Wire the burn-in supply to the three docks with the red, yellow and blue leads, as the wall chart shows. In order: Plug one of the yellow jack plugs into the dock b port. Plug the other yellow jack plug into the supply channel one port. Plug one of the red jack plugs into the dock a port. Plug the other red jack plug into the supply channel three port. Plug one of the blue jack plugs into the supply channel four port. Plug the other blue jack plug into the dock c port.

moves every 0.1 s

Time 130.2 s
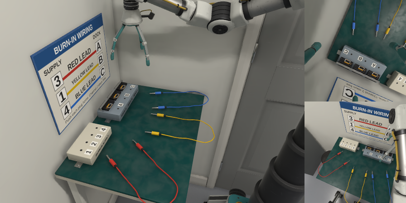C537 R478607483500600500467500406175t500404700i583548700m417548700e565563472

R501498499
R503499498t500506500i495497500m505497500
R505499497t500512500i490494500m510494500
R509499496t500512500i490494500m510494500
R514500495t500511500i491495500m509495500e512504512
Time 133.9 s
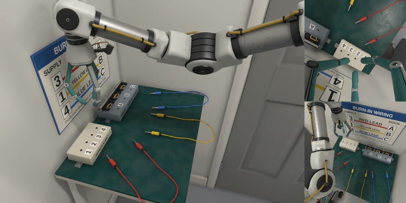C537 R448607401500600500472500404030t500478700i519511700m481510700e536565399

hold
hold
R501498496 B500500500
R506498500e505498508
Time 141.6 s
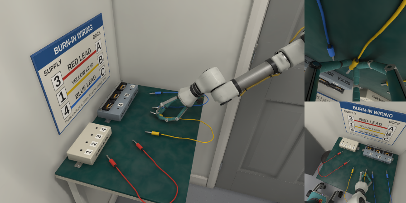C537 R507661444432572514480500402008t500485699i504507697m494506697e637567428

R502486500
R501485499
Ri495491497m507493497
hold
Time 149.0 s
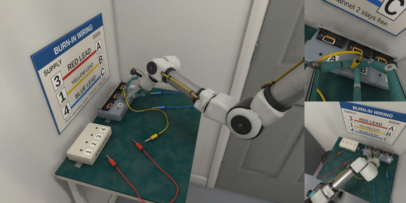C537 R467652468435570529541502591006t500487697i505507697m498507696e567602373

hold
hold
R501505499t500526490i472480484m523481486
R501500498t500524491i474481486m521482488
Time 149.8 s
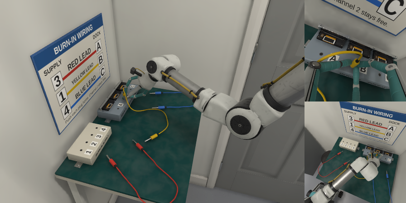C537 R467651468435571528541502591013t500484699i509508699m493506698e567603373

R511486494t500494501i513503502m488504503
R518480491t500497501i507502501m491503502
R523470488t500496500i504502500m492503501
R527462487m497502500
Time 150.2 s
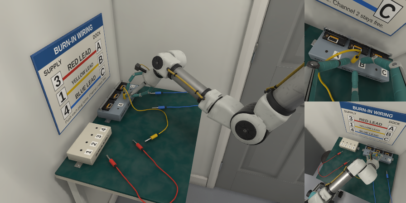C537 R473644465435571528542502591031t500479700i519511700m480511700e570605370

R527457487m500501499
R524456489
R517462491
R511471494i499500500
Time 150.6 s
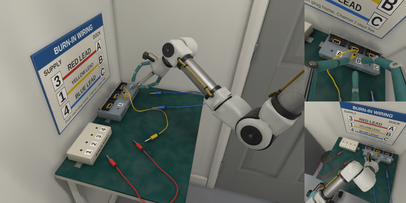C537 R481630462435571528542502591031t500478700i519511700m481511699e573606366

R506483496
hold
hold
hold
R501499499
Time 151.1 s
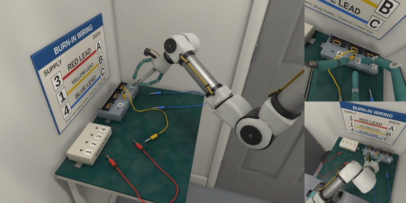C537 R482628461435571528541502591031t500478700i519511700m481511699e573606367

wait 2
R503498493501499499500
R506497486503496498500
R509496477509488493500
R511496472516479488500
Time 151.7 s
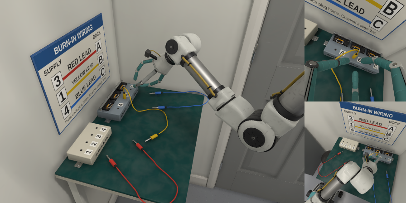C537 R483627458436572528537497593031t500478700i519511700m481511699e576607365

R510496471523469482500
R510497471527462478500
R509497473528457476500
R509498475528454476500
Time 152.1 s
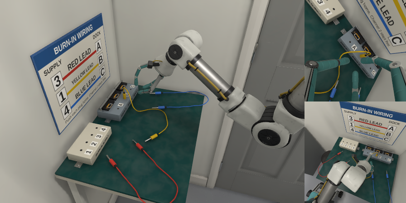C537 R487627448443578525493465593031t500478700i518511700m481511699e588609373

R508499477526452476500
R507499478525450477500
R507499479524449478500
R507500480522448478500
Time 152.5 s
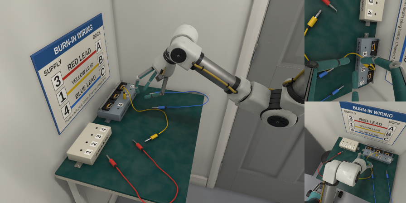C537 R490627441453586521435450557031t500478700i518511700m481511699e599605390

R507501480521447479500
R506501481519446479500
R506501482517445480500
R506501482516445481500
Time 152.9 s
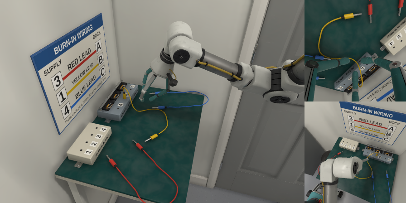C537 R493629434464592516407464493031t500478700i518511700m481511699e603595408

R506502482514444482500
R506503481513443482500e496467536
R506503482511442483500e493469531
R506505482509442484500
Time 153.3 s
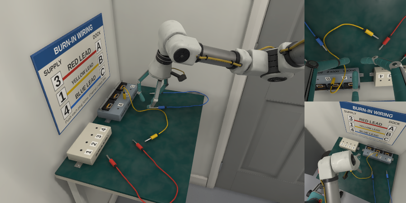C537 R495630428475596511429490431031t500478700i518511700m481511699e602584421

R506506482507442485500
R506508481506442485500
R506509480504442486500
R507512479502442487500e487485510
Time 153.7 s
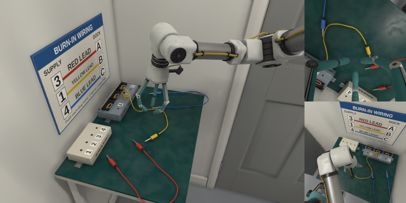C537 R498634421487599506489505401031t500478700i518511700m481511699e597575428

R507517479500442489500e488490506
R507523479499445490500
R506530481499457493500
R506535484499471495500
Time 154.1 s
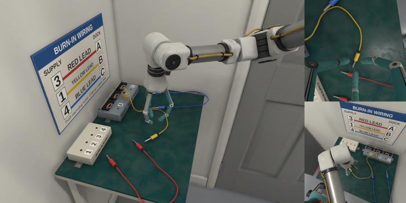C537 R501641414498600501551502414031t500478700i518511700m481511699e593573429

R504531489499485498500
R503523493
R502513497500498500500
hold
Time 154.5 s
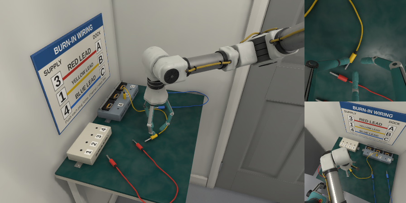C537 R502651412500600500562500422031t500478700i518511700m481511699e592575427

hold
hold
R499502499500501500500
R498507499
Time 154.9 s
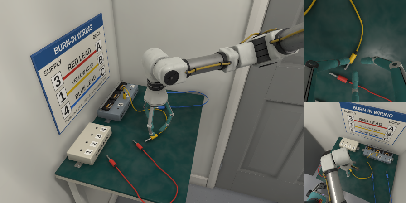C537 R502652412500600500562500422031t500478700i518511700m481511699e592575427

R498514499500502500500
R498519499500503500500
R499521499
R500519499
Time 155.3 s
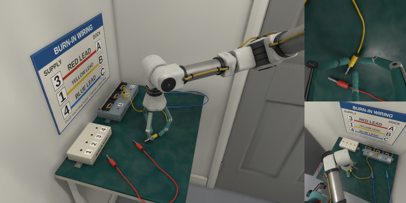C537 R501658412500600499560499420031t500478700i518511700m481511699e591577425

R500514499
R500509498t500503500i497498500m502499500
R501505498t500505500i495497500m504498500
R502502497t500505500
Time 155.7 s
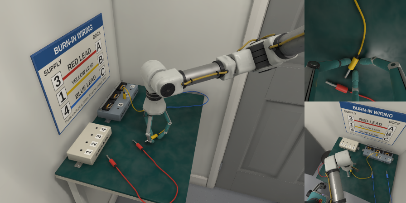C537 R501662412500600500560500420024t500482700i515509700m484509699e591579424

Rt500505500i495497500m503498500
Rt500505500m503498500
Rt500501500i495498500m499500500
Ri494497499m499500500
Rt500502499i498499499m501499500
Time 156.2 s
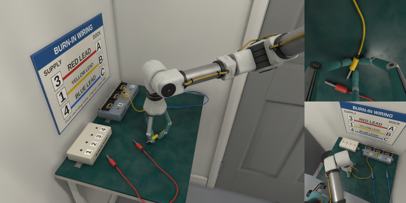C537 R501662412500600500560500420021t500484700i514508700m484510700e591579424

Rt500507498i493497497m506496498
Ri494497498
hold
R501499498i498496500m504495499
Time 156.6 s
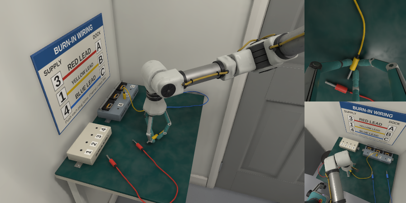C537 R501662412500600500560500420017t500485699i511507699m486509699e591579424

Rt500509497i494494498m508492497
Rt500512496i490491496m512490495
R502500500497500505500t500513496
R505500501490500513500t500509497i495494497m507493497
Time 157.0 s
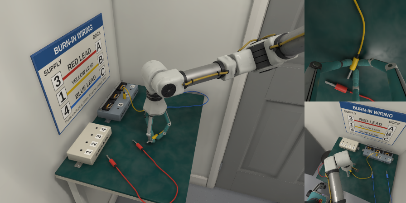C537 R501662411499600499560500420015t500486699i510506699m488509699e592579424

R507500503485500521500m507492497
R508501504481500525500t500510497i494493497m508490496
R508502504480500527500t500512497i493493498m509489496
R507502503480500527500t500513496i493492498m510489495e552483508
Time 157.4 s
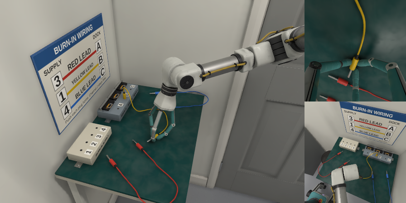C537 R502662411473594479560499420014t500485699i509505697m488508699e610573430

R506503503480500527500i495493498e544487503
R506504503480500527500i497492498m504491497
R504501503484501523500i498492499
R502497503i500492500
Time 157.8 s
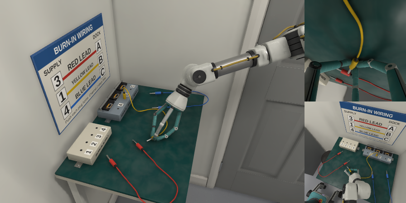C537 R502662411448575459561499420011t500485700i506506697m490506698e623569430

R500491501
R500485500i500490499
R500484499
hold
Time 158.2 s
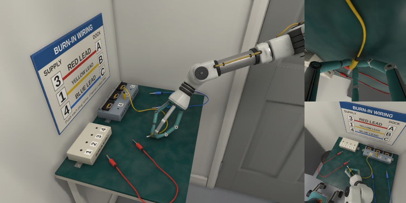C537 R502658412444571458560500420011t500484700i507505698m490506698e626567431

hold
Rm503491498
hold
hold
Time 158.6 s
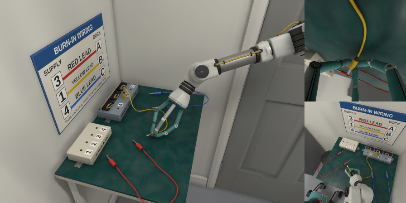C537 R502657412444571458560500420011t500484700i507505698m490506698e626567431

R501498498t500523491i493486495m509487495e498493505
Rt500525490i490483493m512485493e493484511
Rt500523491i491483493m512484493e489476516
Rt500522492e487473517
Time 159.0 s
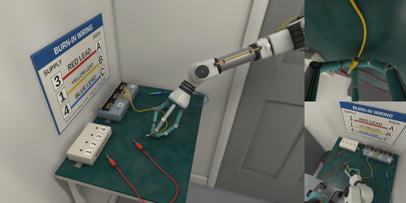C537 R502657412444571458560500420010t500485699i507505698m491506698e624562434

Ri492483494e486474516
Re486476514
Ri494482494m511484493e486479512
Re487482510
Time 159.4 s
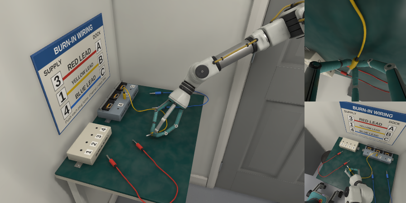C537 R502657412443571458560500420010t500485699i507505698m491505698e619553439

Re487482509
Re487484508
Re487485507
Re488487506
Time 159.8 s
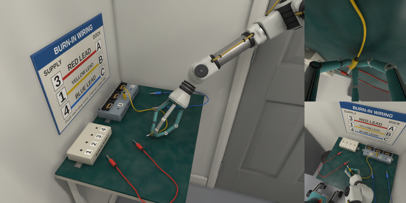C537 R502657412443571458560500420010t500485699i507504698m491505698e615547442

Rt500523491i494483495m510483494e488487505
Re489489504
Re488489504
R500499498500500500500e487489504
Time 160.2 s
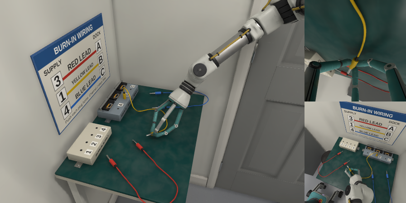C537 R502657412443571458560500420010t500484699i507504698m491505698e611543444

Re487489504
Re489490503
R501496498
R501490498
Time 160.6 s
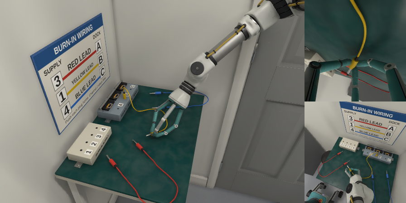C537 R502657412443571458560500420010t500484699i507504698m491505698e607539445

R499481497499501499500
R496469495496507497500
R492461493493513495500e508477504
R490463492490518494500
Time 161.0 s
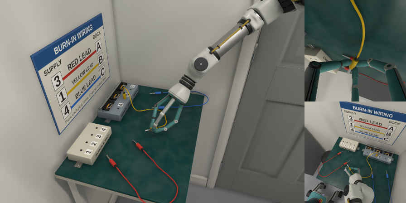C537 R500649412443571459554495416010t500484699i507504698m491505698e609534446

R489470491488520494500
R489477490487522494500e509498500
R489479488486523494500e513507498
R489481487484525494500e515515496
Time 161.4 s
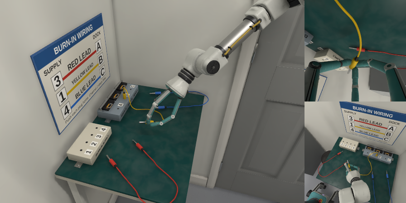C537 R496640410439570463531479407010t500484699i507504698m491505698e612532447

R488483487483526494500e514516496
R487485488481528494500
R484486488478531494500
R483486488475535494500
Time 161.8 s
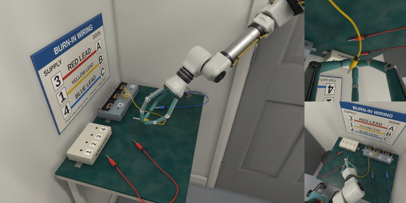C537 R491635407433568469498458409010t500484699i507504698m491505698e616538445

R481487487472538494500
R480488488470540494500
R479490488467541495500
R479491489466541497500
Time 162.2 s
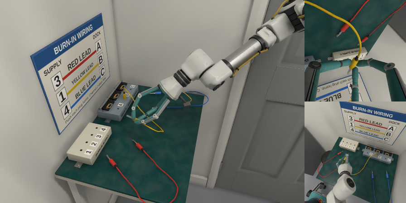C537 R483631404427565479458433439010t500484699i507504698m491505698e619552440

R480493489465541498500
R480494489465541499500
R479495489464540500500
R478496488464539502500
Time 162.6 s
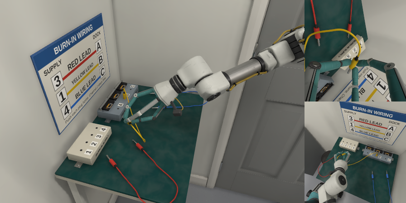C537 R476629401420560489440420497010t500484699i507504698m491505698e621575427

R478497488463538504500
R478498487463537505500t499524490i495484495m509484494
R478499487462536506500
R477500487462535507500
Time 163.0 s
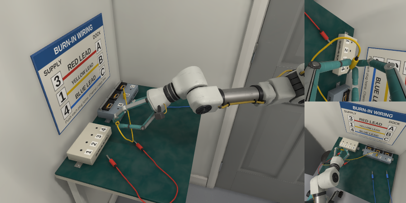C537 R467628398416554500456430556010t500484699i507504698m491505698e619599401

R475501487461534509500
R474502487461534510500
R471504486462532511500
R469505486462531512500
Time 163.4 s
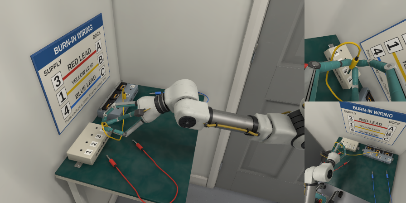C537 R458628394412547511492463593010t500484699i507504698m491505698e608612366

R464508486464529513500e451500409
R460512485466526513500e448491420
R457516486475519510500t500522493i481489490m519489491e452489450
R459519488485511507500e458490474
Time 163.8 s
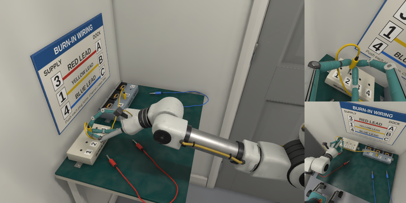C537 R445632390411541520524504597010t500485699i507505698m491506698e591611338

R469517494494505503500e470493492
R480513498t500517494i489489494m514489493e480496498
R490507499t500514496i493490496m510491495e489498500
Re495499501
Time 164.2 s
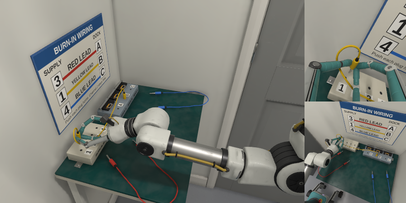C537 R436638389411540522528510595009t500486699i503507696m492508698e583609336

hold
Rm511491495
hold
hold
R501500499498501498500e497500503
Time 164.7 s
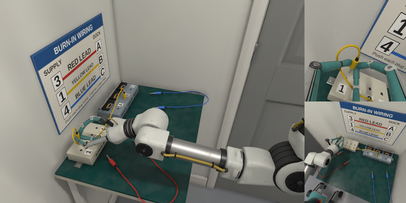C537 R435638389411540522528510595009t500486699i503507697m492508698e583609336

R501502499496502495500e495500505
R500502498496502494500
R500503498496502495500e495500508
R500501498498501497500
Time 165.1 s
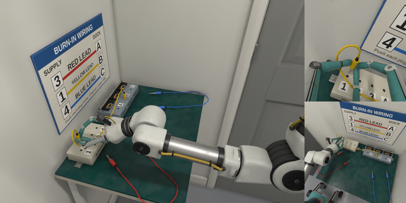C537 R435640389414546522531513594009t500486699i503507697m492508698e581609337

R501500499499500498500
hold
hold
hold
R500501498
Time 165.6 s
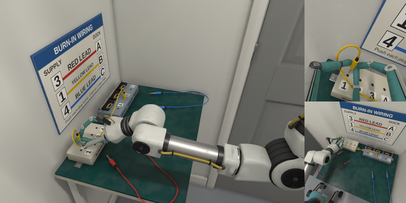C537 R436640389415547522531513594009t500486699i503507697m492508698e581609339

R500504498
R500507498
R500507498
R500506498
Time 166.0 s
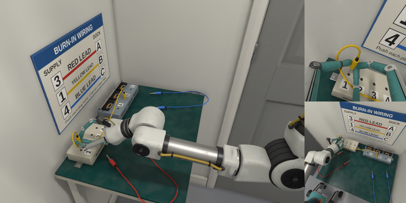C537 R435642389415548521531513594009t500486699i503507697m492508698e581609338

R501506499
R501506499
R501505499
R501505499
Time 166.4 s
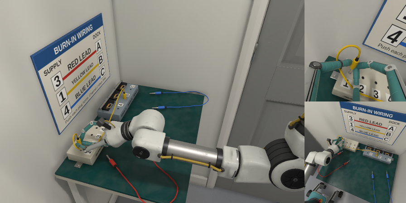C537 R435645389415548521531513594009t500486699i503507697m492508698e581609338

R500504499
R501503499
hold
hold
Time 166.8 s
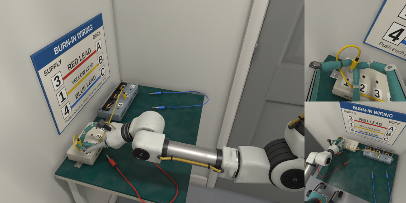C537 R435646389415547522531513594009t500486699i503507696m492508698e581609338

hold
R499498499499500495500t500514496i494491497m509491496
R498498499498500489500t500512497i496492498m507493497
R497497499496500485500t500511497i497493498m506493497
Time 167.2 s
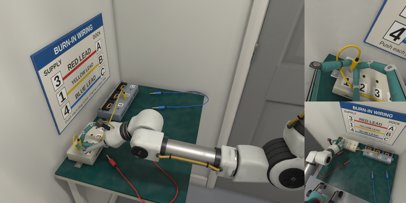C537 R435646389417552521532512594009t500486699i503507697m492508698e579608339

R498498499496500484500t500510497i498493498m505494497
R498498499496500484500i498494499m504494498
R498498500496500485500t500509497i498494499e475492511
R499499500497500489500t500509498i499494499m503495499
